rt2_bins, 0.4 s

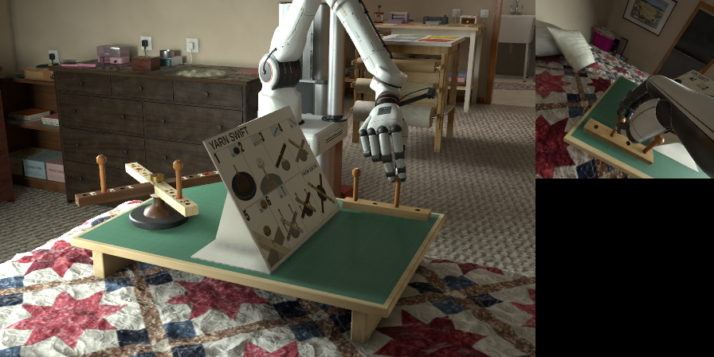R 483 525 880, 25 24 -94, 96 4 26, 12, tips 22 49 176, 35 84 178, 9 81 177, -14 58 86, -30 57 78. Base. Camera 1986 886 1348, -86 -41 -30, -43 90 0

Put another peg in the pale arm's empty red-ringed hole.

0 128 127 147 128 128 128 255 128 128 128 128 127 128 128 128 128 127 129 125 127 129 125 128 128 128
